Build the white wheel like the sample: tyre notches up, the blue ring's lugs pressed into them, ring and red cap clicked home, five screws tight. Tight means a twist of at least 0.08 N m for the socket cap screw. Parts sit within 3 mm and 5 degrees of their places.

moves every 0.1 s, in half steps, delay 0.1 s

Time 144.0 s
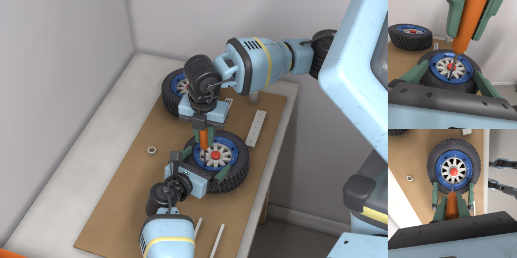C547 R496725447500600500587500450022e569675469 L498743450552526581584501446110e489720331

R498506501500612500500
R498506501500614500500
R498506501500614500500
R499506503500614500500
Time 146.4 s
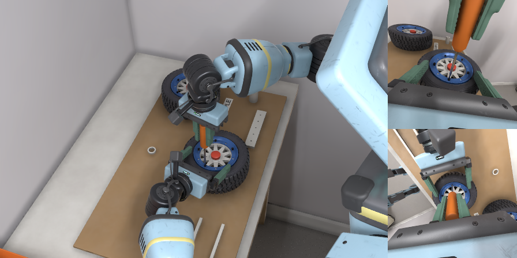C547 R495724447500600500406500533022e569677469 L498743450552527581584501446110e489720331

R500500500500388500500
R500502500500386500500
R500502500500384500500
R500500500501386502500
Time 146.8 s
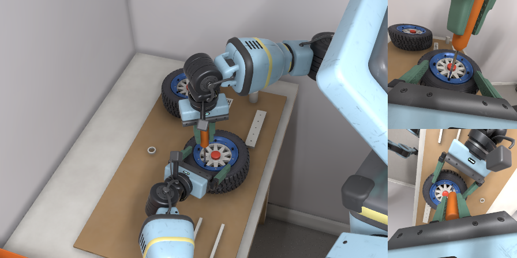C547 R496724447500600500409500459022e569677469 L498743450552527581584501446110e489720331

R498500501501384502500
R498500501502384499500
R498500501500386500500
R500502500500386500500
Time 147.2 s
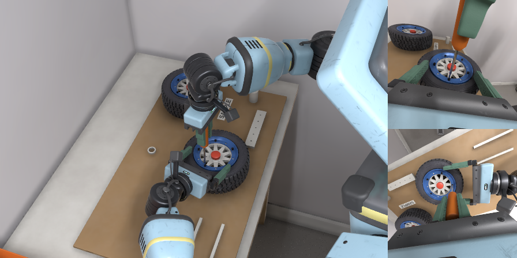C547 R495723447500600500474500404022e569676469 L498743450552527581584501446110e489720331

R501502502501386502500
R500500500501384502500
R499500503500386500500
R498502501500386500500
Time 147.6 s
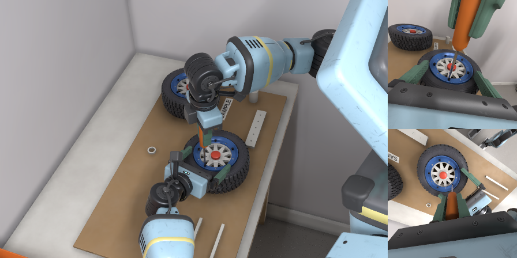C547 R496723447500600500557500418022e569675469 L498743450552527581584501446110e489720331

R498502501500386500500
R500500500502384499500
R501500502503384501500
R498500501500386500500
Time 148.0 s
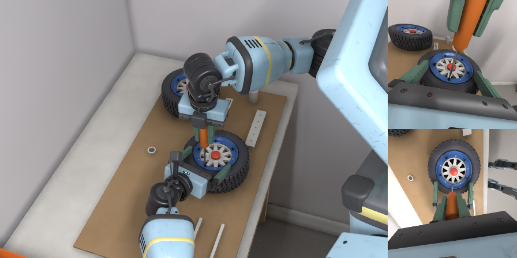C547 R496724447500600500600500502022e569675469 L498743450552527581584501446110e489720331

R499500503500384500500
R498500501500386500500
R498500501500386500500
R500502500500386500500
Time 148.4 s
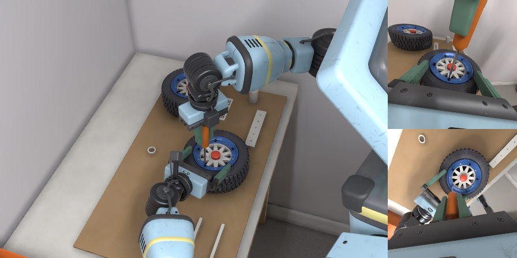C547 R495723447500600500562500579022e569674469 L498743450552527581584501446110e489720331

R500502500501386502500
R498502501501394502500
R498510501500434500500
R500518500500484500500
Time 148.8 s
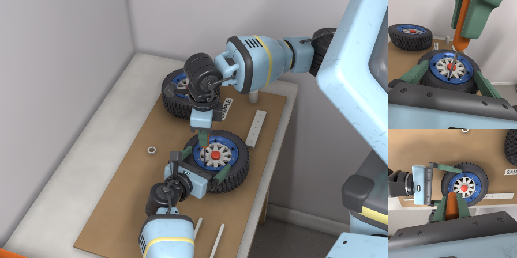C547 R495725447500600499505501600022e569675469 L498743450552527581584501446110e489720331

R500514500500534500500
R499510503500566500500
R499510503499550498500
R499510503502520499500
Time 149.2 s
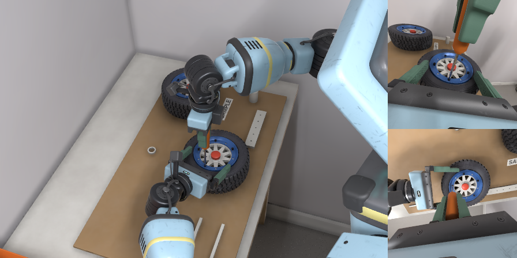C547 R495725447500600499536501593022e569675469 L498743450552527581584501446110e489720331

hold
R499510503500502500500
R499510503500508500509
R499510503500544500500
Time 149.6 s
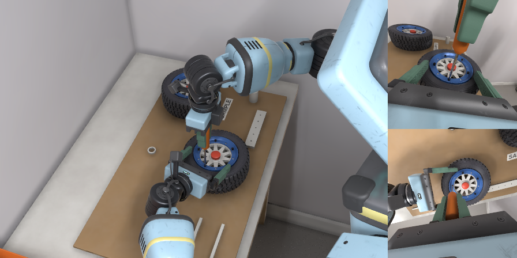C547 R495725447500600500543500590022e569675469 L498743450552526581584501446110e489720331

R499510503500584500500
R499510503499602498500
R499510503499598498500
R498510501500562500500
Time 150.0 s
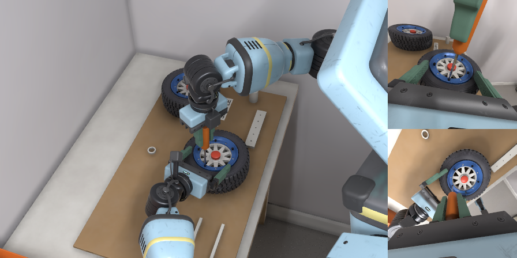C547 R495725447500600499590500543023e569675469 L498743450552526581584501446110e489720331

hold
R500510500500506500500
hold
hold
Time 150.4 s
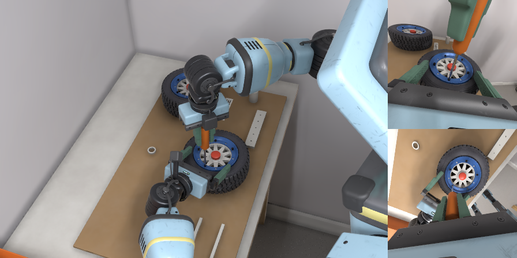C547 R496725447500600500592500539023e569675469 L498743450552526581584501446110e489720331

R499510503500548500500
R499510503499590498500
R499510503499568498500
R500510500500528500500
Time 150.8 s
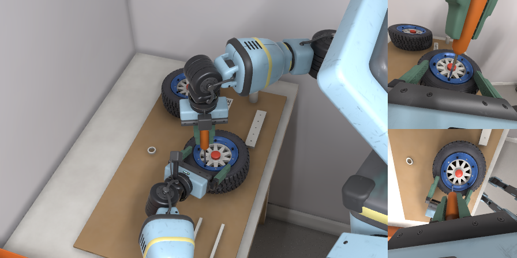C547 R495725447500600499600500498023e569676469 L498743450552526581584501446110e489720331

hold
hold
R498510501500548500500
R498510501499590498500
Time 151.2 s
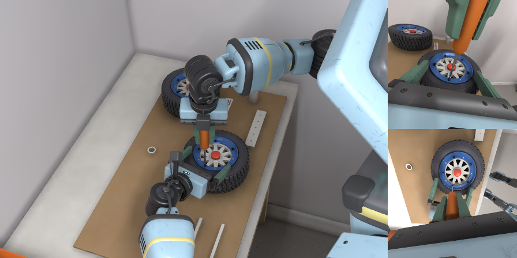C547 R496725447500600500596500472023e569676469 L498743450552527581584501446110e489720331

R498510501499568498500
R498510501500528500500
hold
hold
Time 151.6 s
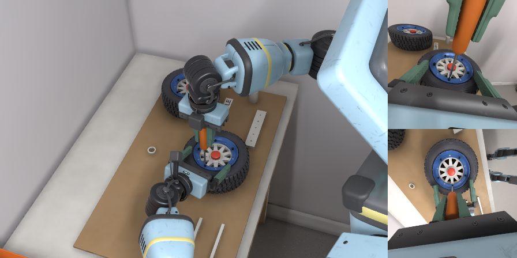C547 R496725447500600500588500453023e569676469 L498743450552527581584501446110e489720331

R499510503500548500500
R499510503500590500500
R498510501500568500500
R498508501501528502500
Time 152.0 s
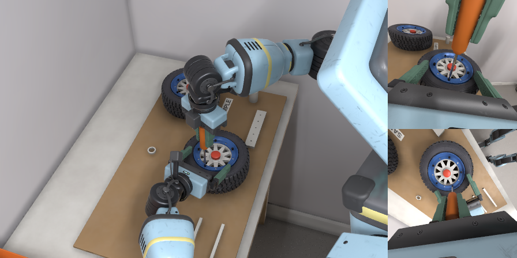C547 R496725447501600500561500421023e569676469 L498743450552527581584501446110e489720331

hold
hold
R498508501500550500500
R498508501498592501500
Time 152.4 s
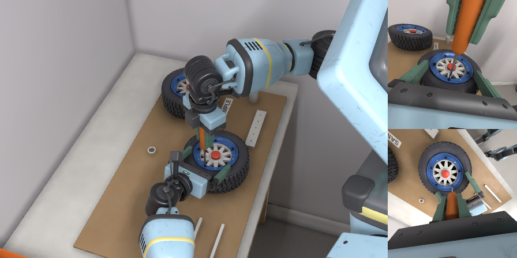C547 R496725447500600500538500408023e569676469 L498743450552527581584501446110e489720331

R496508502498568501500
R499506503500528500500
hold
hold
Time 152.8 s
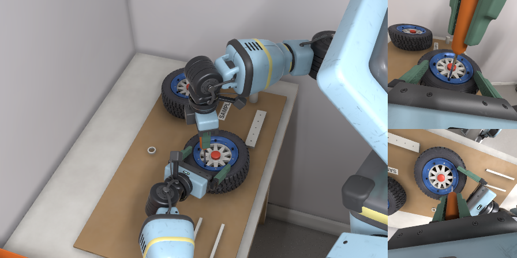C547 R496726447500600500519500402023e569676469 L498743450552527581584501446110e489720331

R496504502500486500490
R496502502500474500500
R498492501500480500500
R498480501500486500500
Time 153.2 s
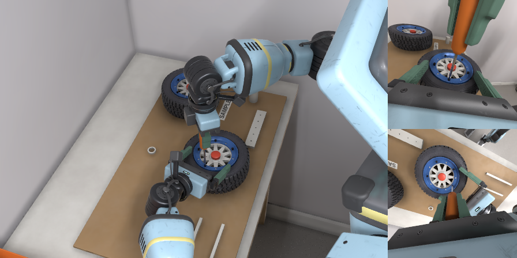C547 R495725447500600500531499405022e569676469 L498743450552527581584501446110e489720331

R502474504501454502500
R510480507501416502500
R523484516500398500500
R534486526500394500500
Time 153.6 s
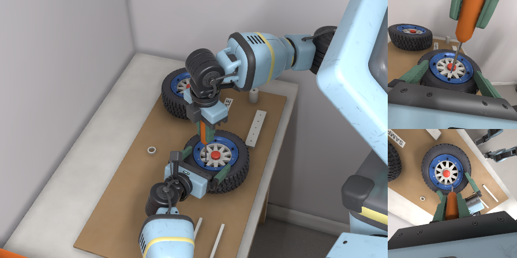C547 R498720449500600500576500434022e571673472 L498743450552527581584501446110e489720331

R545492534500394500500
R551498538502394499500
R552502536502394499500
R548502533500394500500
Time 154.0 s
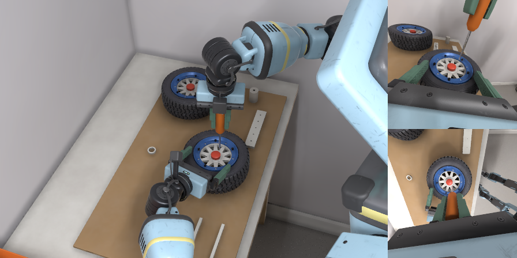C547 R510719457499600500598501521022e581673483 L498743450552527581584501446110e489720331

R537502527499394498500
R524502520502394499500
R510500508502394499500
R502500504502394499500
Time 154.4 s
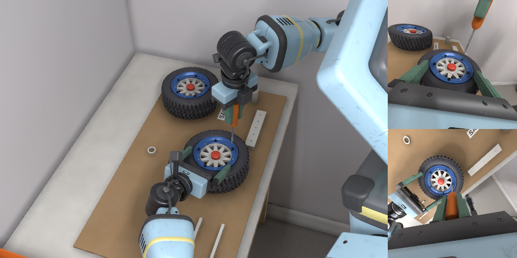C547 R515719460500600500561500579022e586674487 L498743450552527581584501446110e489720331

R498500501500394500500
R500502500500402500500
R500502500500440500500
R498500501500480500500
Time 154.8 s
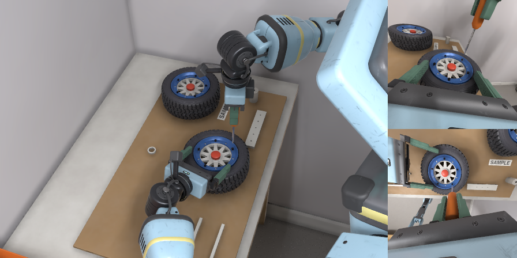C547 R515719460500600500499500600022e586674487 L498743450552527581584501446110e489720331

R498500501500496500500
hold
hold
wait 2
R500514500
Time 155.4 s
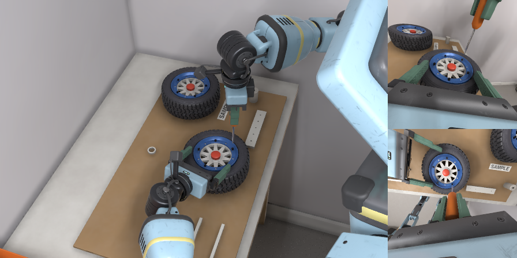C547 R515719460500600500498500600022e586674487 L498743450552527581584501446110e489720331

R500526500
R498526501
R498516501
R500512500
